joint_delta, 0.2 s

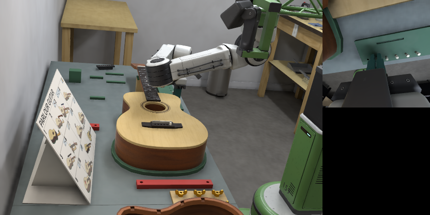R joints -10 74 100 121 -71 -90 -113, 531 -267 901, 0 0 -100, 0 -100 0, 7. Torso joints 446. Base. Camera 969 1390 1624, -20 -89 -41, -98 16 12

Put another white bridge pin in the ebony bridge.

R501501498501498498499493 B500500500
